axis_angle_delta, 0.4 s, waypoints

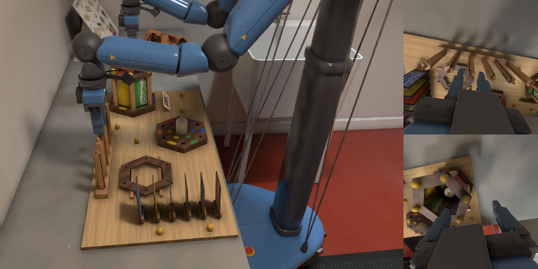R 522 -254 215, 0 0 -100, 0 -100 0, 94. L 606 202 170, 0 0 -100, 1 -100 0, 32. Base. Camera 458 1041 726, -13 -81 -58, -99 13 4

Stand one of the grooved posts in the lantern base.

right position: 0.0 0.0 0.0
left position: 0.0 0.0 -6.5; rotation: -0.07 -1.00 0.04 0.1
base: 0.0 0.0 0.0
